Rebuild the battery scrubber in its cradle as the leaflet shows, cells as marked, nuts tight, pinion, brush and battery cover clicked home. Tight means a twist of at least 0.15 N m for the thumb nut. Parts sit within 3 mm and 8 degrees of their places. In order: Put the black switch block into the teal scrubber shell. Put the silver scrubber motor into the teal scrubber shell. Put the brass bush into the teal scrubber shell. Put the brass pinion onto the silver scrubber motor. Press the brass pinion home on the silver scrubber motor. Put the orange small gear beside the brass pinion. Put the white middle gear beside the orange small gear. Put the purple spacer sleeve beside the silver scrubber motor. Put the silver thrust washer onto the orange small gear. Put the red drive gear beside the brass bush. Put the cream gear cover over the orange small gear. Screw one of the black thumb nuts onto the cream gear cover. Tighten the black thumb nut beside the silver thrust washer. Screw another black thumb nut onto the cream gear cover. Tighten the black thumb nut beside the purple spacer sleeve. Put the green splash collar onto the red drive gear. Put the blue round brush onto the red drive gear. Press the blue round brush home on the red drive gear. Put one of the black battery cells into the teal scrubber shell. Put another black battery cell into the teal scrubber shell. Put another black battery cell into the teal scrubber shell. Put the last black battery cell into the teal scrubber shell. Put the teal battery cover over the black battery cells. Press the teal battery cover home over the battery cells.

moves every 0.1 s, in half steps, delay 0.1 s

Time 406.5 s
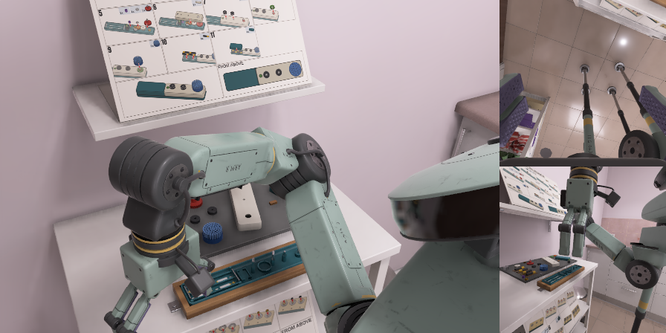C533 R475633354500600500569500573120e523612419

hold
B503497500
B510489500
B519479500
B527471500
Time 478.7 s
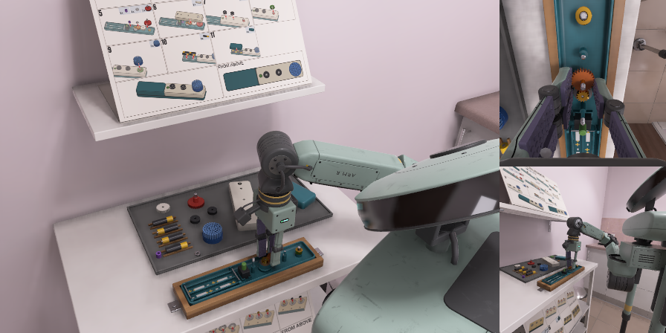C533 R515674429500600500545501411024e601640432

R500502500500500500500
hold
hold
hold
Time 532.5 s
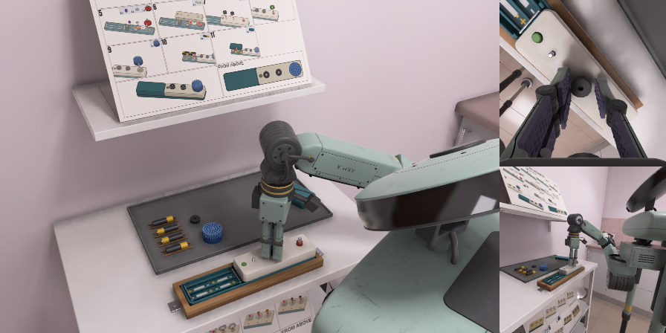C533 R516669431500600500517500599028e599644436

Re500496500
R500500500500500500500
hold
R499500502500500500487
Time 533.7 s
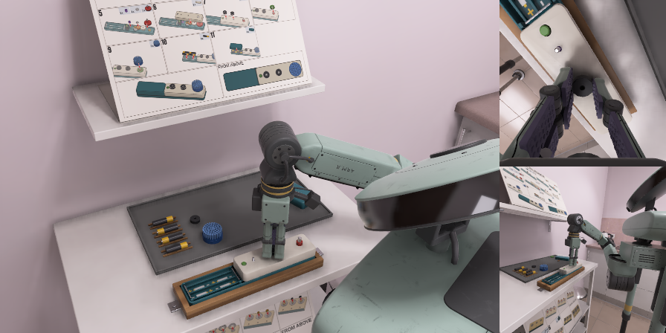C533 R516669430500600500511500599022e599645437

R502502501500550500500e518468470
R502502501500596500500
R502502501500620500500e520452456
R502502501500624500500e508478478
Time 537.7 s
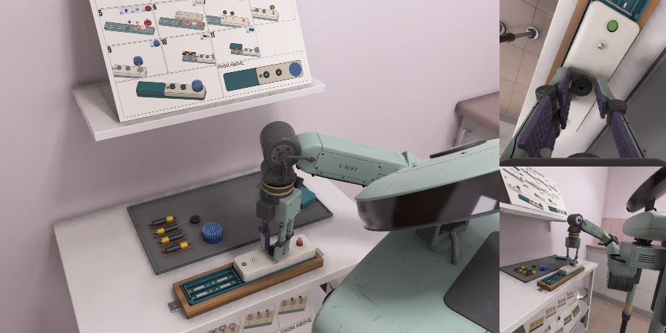C533 R516669430500600500414500551028e602639431

R500500500501374498500e499500502
R500500500500374500500e501498498
R500500500500376500500e502502501
R501500498500376500500e501500498
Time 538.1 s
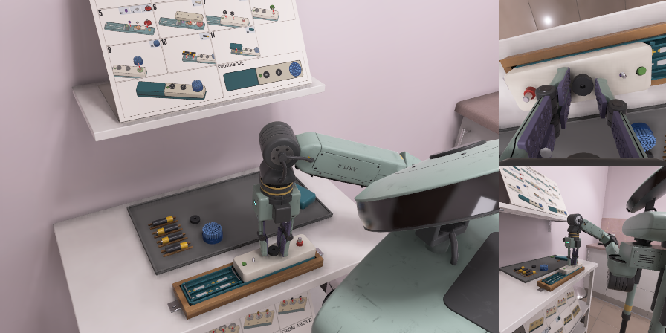C533 R516669430500600500407500464028e601640432

R501500498500376500500e500502500
R500500500500374500500e501500498
R500498500500374500500e499500502
R500500500500376500500e500500500
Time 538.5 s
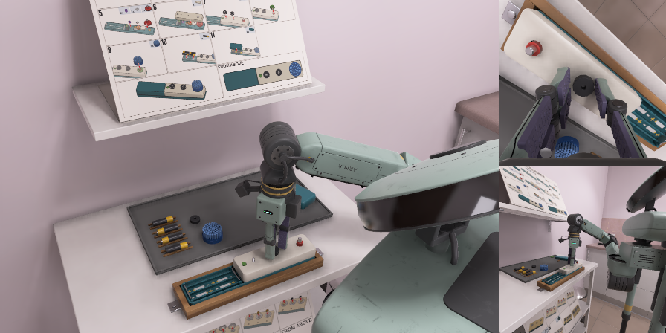C533 R516669430500600500468500405028e601640432

R500500500500372500500e500500500
R500500500500376500500e501500498
R500500500500376500500e499502502
R502500501500376500500e500500500
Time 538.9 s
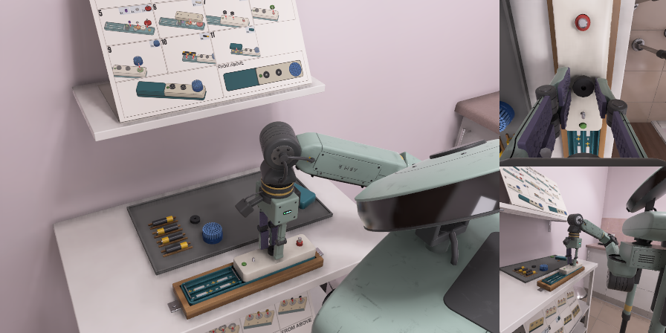C533 R516669430500600500554500416028e601640432

R502500501500374500500e500500500
R500500500500374500500e500500500
R500500500500374500500e501496496
R500500500500376500500e500496497
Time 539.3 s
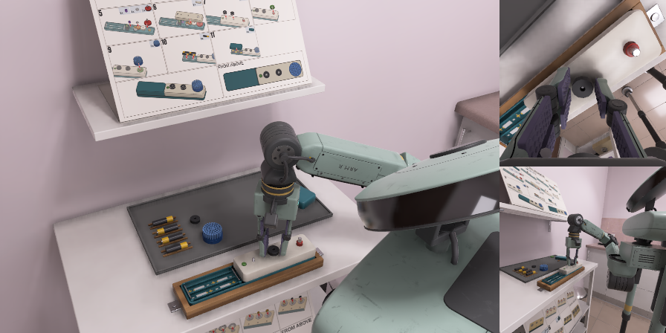C533 R516669430500600500599500489028e601640432

R500500500500374500500e501496496
R500500500500374500500e499500502
R500500500500374500500e496508507
R500500500500376500500e484536531
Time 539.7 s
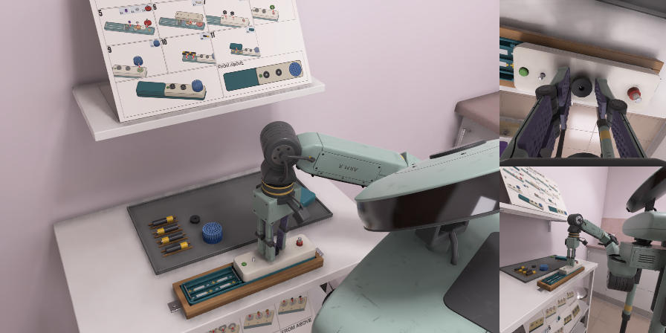C533 R517669430500600500572500570028e601640432

R499500502500380500500e484534528
R499500502500424500500e492512512
R500500500501472498500
hold
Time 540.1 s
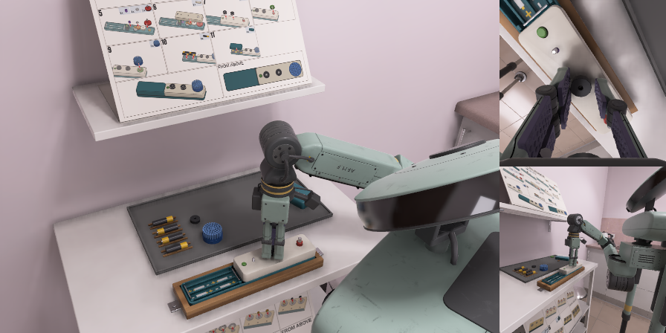C533 R516669430500600500512500599028e599645436

R500502500500500500500
R500500500500500500487
hold
hold
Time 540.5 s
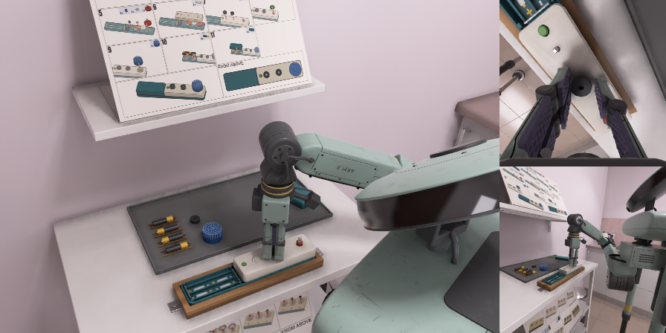C533 R517669430500600500511500599027e599645436

hold
hold
hold
hold
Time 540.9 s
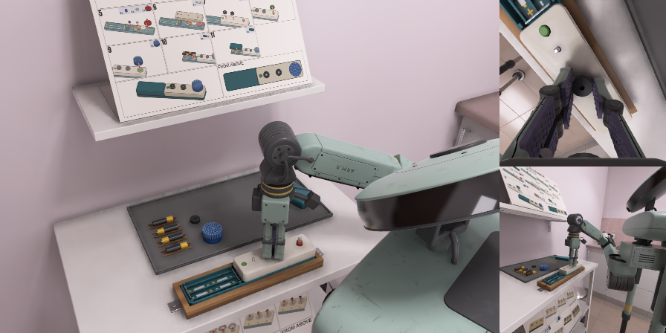C533 R516669430500600500511500599022e599644436

R500500500500500500490
R500500500500508500500
R500500500500550500500e516468472
R502500501500596500500
